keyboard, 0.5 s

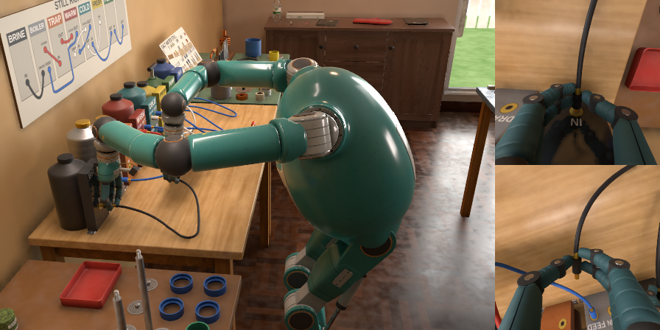R -239 735 1372, -6 100 -4, -38 -6 -92, 7, tips 0 -14 145, 12 9 147, -12 11 147. L -409 753 1247, -8 100 1, -12 -1 -99, 8, tips 0 14 144, 12 -10 146, -12 -13 146. Base. Camera 821, -1 45 89, 100 2 0

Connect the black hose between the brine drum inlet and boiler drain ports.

R> x7 L> a12 r1 w2 x8 thumb 0 -6 -5 index 0 5 -3 middle 0 5 -3
